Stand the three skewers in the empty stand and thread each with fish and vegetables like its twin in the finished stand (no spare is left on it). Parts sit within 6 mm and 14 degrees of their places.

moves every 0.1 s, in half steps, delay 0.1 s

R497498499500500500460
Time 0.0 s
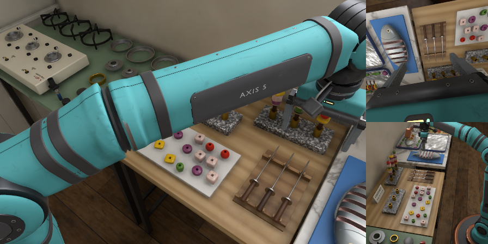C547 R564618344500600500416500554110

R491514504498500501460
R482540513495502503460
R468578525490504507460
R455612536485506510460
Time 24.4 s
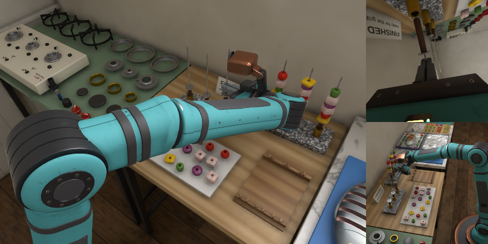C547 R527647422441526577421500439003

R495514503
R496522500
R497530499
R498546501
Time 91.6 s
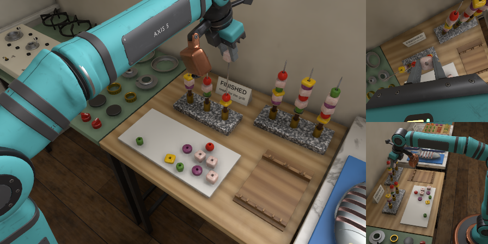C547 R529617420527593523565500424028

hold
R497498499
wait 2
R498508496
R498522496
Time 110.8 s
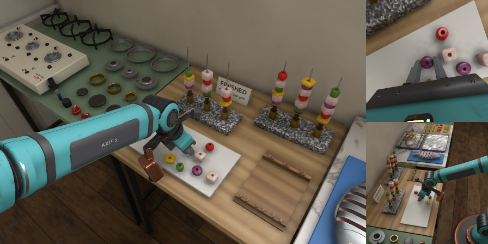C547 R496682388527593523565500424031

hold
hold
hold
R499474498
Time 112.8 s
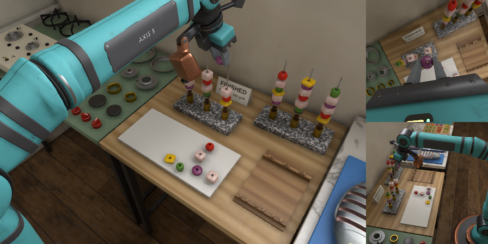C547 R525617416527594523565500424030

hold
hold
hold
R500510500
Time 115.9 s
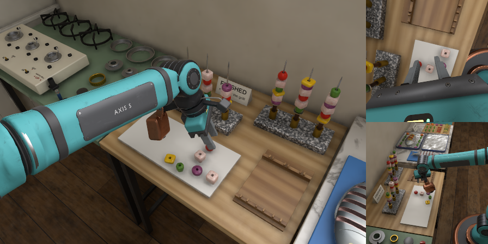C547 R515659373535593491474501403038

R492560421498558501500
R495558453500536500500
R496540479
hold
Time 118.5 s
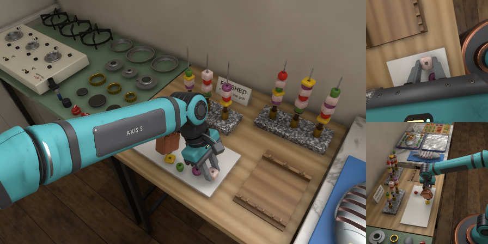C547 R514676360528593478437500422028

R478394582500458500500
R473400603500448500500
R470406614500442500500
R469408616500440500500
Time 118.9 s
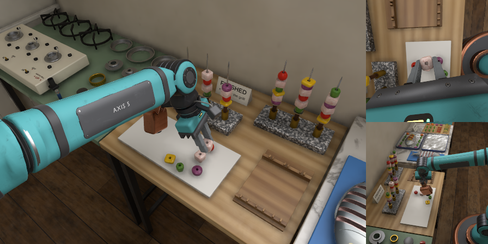C547 R510657375533593486460500408028

R470408614500442500500
R470408614500442500500
R470410614500442500500
R469410616502440499500
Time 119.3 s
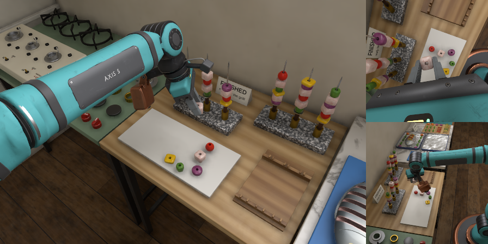C547 R505641396536593498496499400028

R470408615502440499500
R470408615503440501500
R470408614502442499500
R470414614502442499500
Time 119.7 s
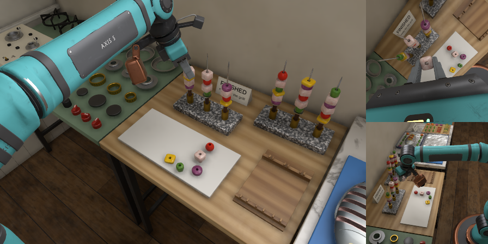C547 R499625417534593511533500406028

R483432614502446499500
R497460611500452500500
R514496587500468500500
R521520556
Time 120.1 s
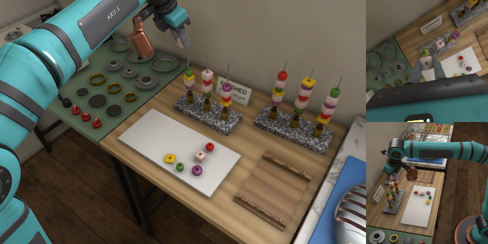C547 R497614438528593521561499421028

R519520524503494501500
hold
hold
hold
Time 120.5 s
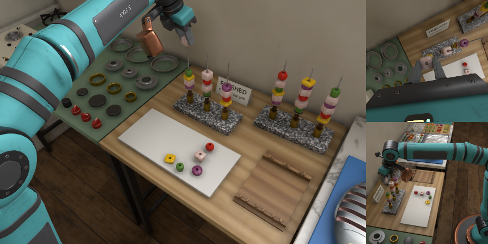C547 R499617443527593523565500424028

hold
R499510498
R499524498
R499540498
R499554498
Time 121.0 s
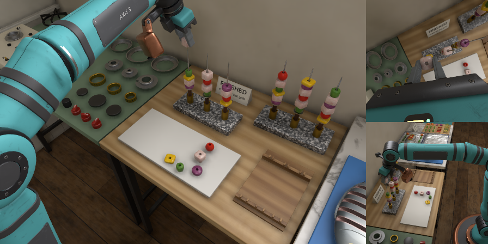C547 R499619443527593524565500424028

R499576498
R498592496
R498588496
R498570496
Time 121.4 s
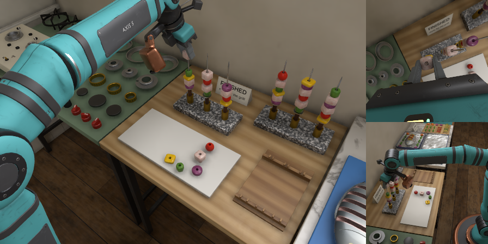C547 R499632443527593523565500424028

R499542498
R499520498500500500516
hold
R499500498
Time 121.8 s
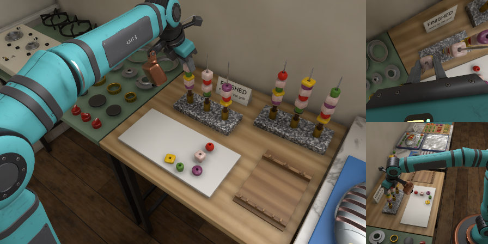C547 R499642443527593524565500424041

R501498497
hold
hold
hold
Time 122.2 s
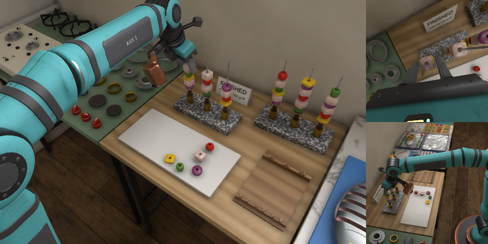C547 R499643443527593523565500424044

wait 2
R480492483
R462488463
R444490428500502500500
R447498399500504500500
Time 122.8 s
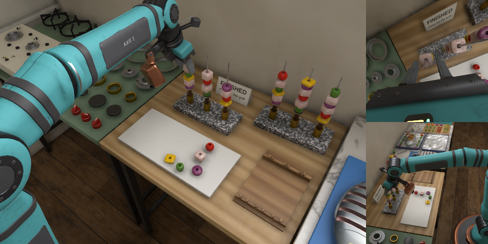C547 R497642441527593524565500424044

R472518377500506500500
R501534368500508500496
R523548363500510500500
R530552362498512501500
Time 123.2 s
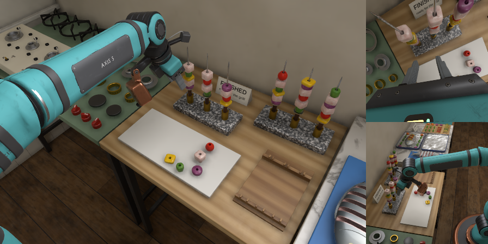C547 R491644421528593523563500422041

R530550362498512501500
R530552362498512501500
R530550362499510498500
R530552362499510498500
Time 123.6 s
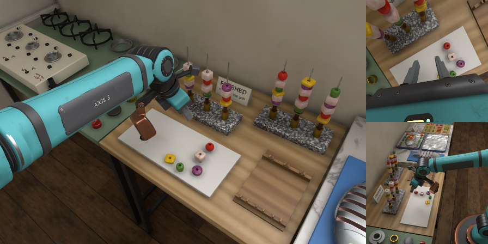C547 R496654396529593521557501418040

R529554369499510498500
R526556382498510501500
R519558417
R510554453498504501500
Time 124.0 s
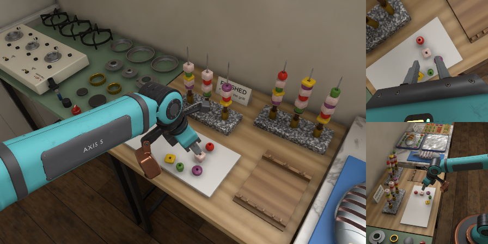C547 R502664373531593519552501415040

R502536481
hold
hold
hold
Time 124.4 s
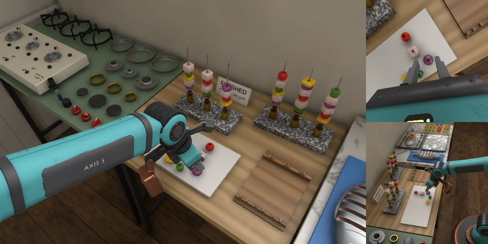C547 R503672367531593518551500414040

R500498500
hold
hold
R499518498
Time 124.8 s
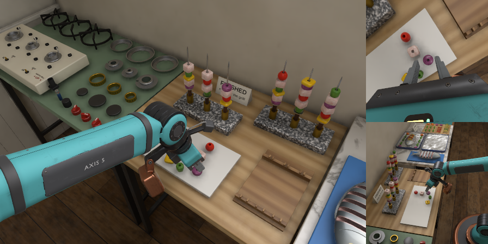C547 R503672367531593518551500414040

R501538497500500500497
R501552497
R499548498500500500497
R497532499
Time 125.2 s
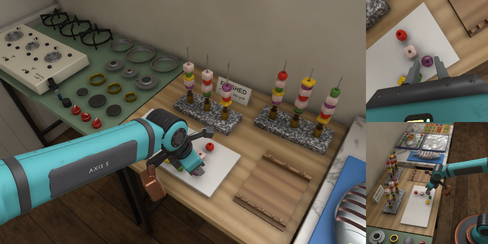C547 R503678367531593518551500414035

R497514499500500500497
hold
R499498498502500499497
hold
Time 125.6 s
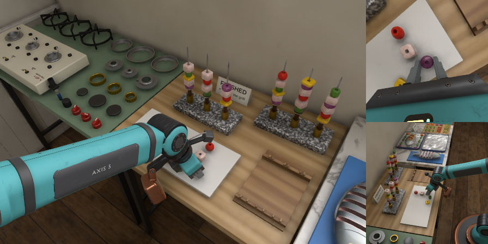C547 R503682367531593518551500414031

hold
hold
R500470500
R499438507
R497398530500498500500
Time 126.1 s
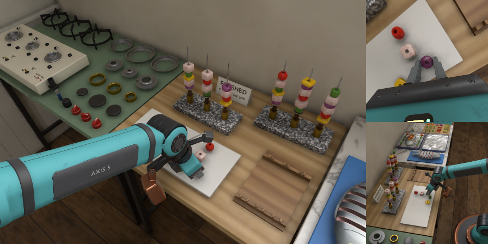C547 R503681367531593519551500414030

R495380558500494500500
R496372587500492500500
R495374603500490500500
R495378612500490500500
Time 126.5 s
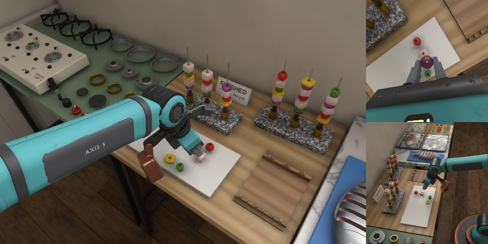C547 R503661375530593519553500415030

R495378614500488500500
R494378613500488500500
R494378613502488499500
R496378614502490499500
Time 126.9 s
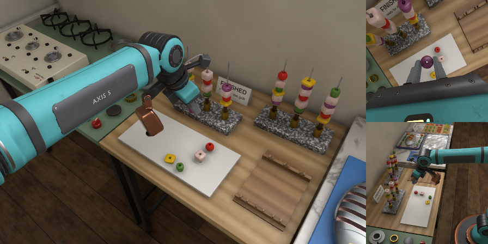C547 R502639396529594520558500419030

R504386616502490499500
R529412622502490499500
R554446618502492499500
R567480598
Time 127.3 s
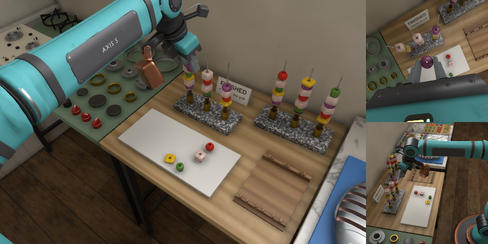C547 R503619416528593522563500423030

R561502568
R539506534
hold
hold
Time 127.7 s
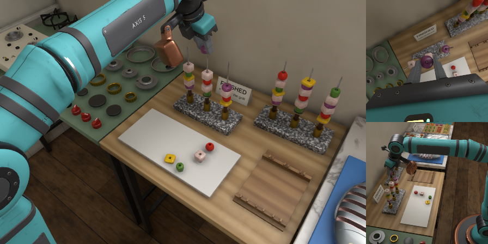C547 R513618431527594523565500424030

hold
hold
R500512500
R500528500
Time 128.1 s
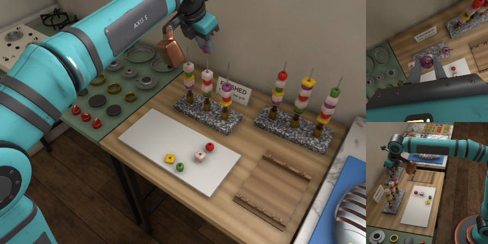C547 R514618431527593523565500424030

R500554500
R500572500
R499578498
R499572498
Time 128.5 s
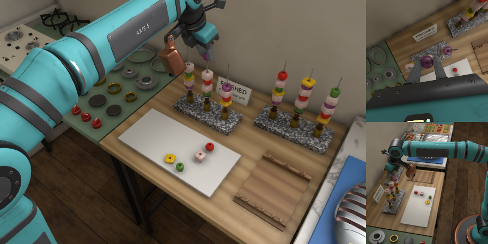C547 R514626431528593523565500424030

R498548496
R499524498500500500516
R497506499
hold
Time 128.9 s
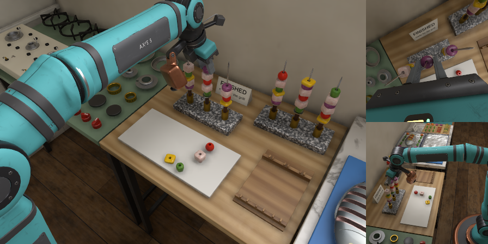C547 R514637431528593523565500424040

hold
hold
hold
R479492481
R460490460500502500500
